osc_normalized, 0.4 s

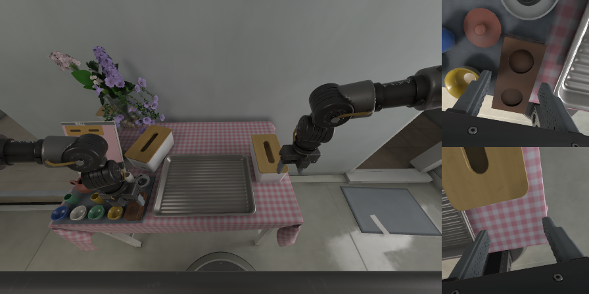R 451 -256 161, 0 0 -100, 4 -100 0, 68. L 364 339 65, 0 0 -100, -1 -100 0, 62. Base. Head 0 50. Camera 128 0 678, 64 0 -77, 0 -100 0

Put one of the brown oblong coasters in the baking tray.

[0.000, 0.000, 0.000, 0.000, 0.000, 0.000, -0.24, -0.001, 0.000, -0.053, 0.000, 0.000, 0.000, -0.13, 0.000, 0.000, 0.000, 0.000, 0.000]
